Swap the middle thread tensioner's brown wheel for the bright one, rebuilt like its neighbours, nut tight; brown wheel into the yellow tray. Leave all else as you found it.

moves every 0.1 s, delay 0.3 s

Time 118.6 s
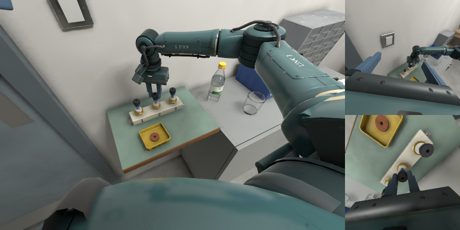C549 R481607364501600500404501530025e550541338 L433512311529534590594510466110e371543230 E473549

R501500500500554501500
R501500500500554501500e501497500
R501500500500554501500
R501500500500554501500
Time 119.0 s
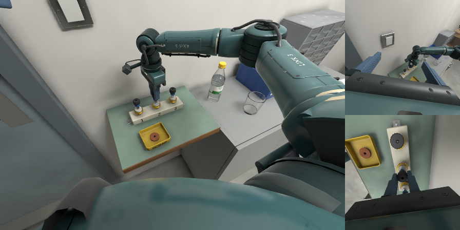C549 R481606364500600500455500589025e550541338 L433512311529534590594510466110e371543230 E473549

R501500499500554501500
R501500499499554501500
R501500499499554501500
R501500499499552501500
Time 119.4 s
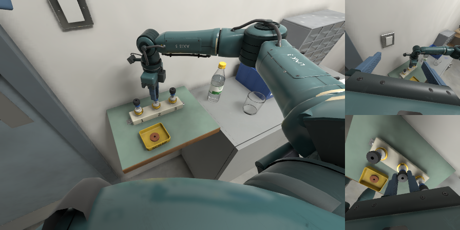C549 R481607365500600500532500595025e550541338 L433512311529534590594510466110e371543230 E473549

R501500499499539501500
R501500499499526501500
R501500499500519500500e501496500
R500500499500518500500
